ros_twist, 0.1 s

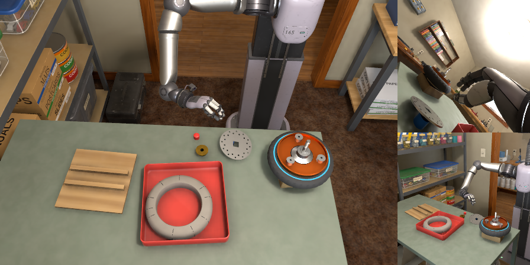R 440 -272 118, 41 71 -57, 29 50 82, 14, tips 12 26 105, 20 53 105, 5 52 105, -8 34 56. Base. Camera 1128 -301 984, -58 -3 -81, -5 100 0

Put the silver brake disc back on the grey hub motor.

twist: {linear: {x: 0.018, y: 0.004, z: -0.156}, angular: {x: 0.01, y: 0.00, z: 0.09}}
gripper: {position: 0.014}
thumb: {thumb_x: 0.000, thumb_y: 0.000, thumb_z: 0.000}
index: {index_x: 0.000, index_y: 0.000, index_z: 0.000}
middle: {middle_x: 0.000, middle_y: 0.000, middle_z: 0.000}
ring: {ring_x: 0.000, ring_y: 0.000, ring_z: 0.000}
cmd_vel: {linear: {x: 0.000, y: 0.000}, angular: {z: 0.00}}
